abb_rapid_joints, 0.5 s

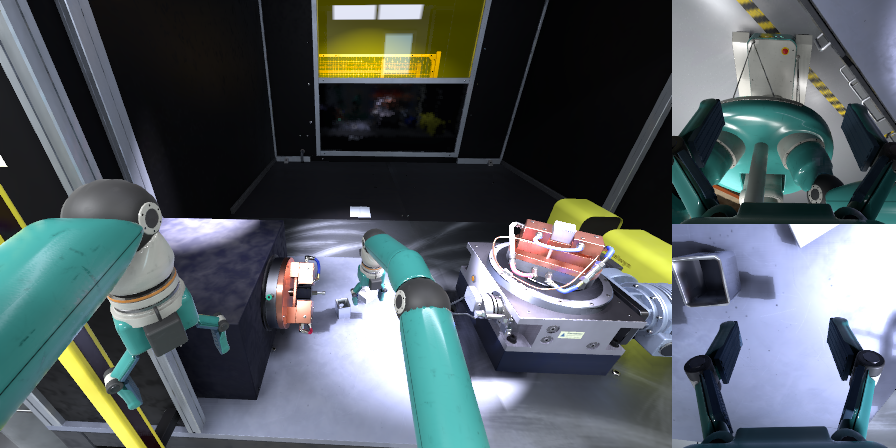R joints 35 49 46 -17 68 -2, 543 -581 86, 9 -5 -99, -50 -86 0, 73. L joints -45 39 55 -14 100 44, 434 -64 372, 0 0 -100, 0 -100 0, 96. Torso joints 502. Camera 128 -61 726, 64 -59 -49, -68 -74 0
T_ROB_R: MoveAbsJ [34.9,49.3,46.1,-16.9,67.8,-1.6], vmax, fine, tool0;
T_ROB_R: g_MoveTo 73.0;
T_ROB_L: MoveAbsJ [-44.8,39.3,54.6,-14.3,100.2,43.9], vmax, fine, tool0;
T_ROB_L: g_MoveTo 96.0;
Set_torso [502.0];

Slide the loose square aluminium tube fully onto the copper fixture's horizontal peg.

T_ROB_R: MoveAbsJ [30.5,53.1,40.3,-17.8,69.2,1.9], vmax, fine, tool0;
